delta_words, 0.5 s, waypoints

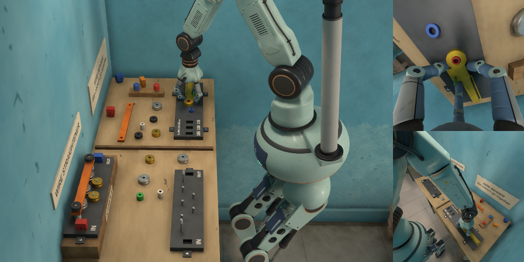R -14 1101 1721, 2 100 5, -60 -3 80, 43, tips 0 -29 146, 23 13 146, -29 18 146. Base. Camera 1132, 0 59 81, 100 -1 0

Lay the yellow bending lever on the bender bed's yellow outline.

R right 1 up 16 tipaway 0 open 19t500490500i510505500m497501500 B500500500
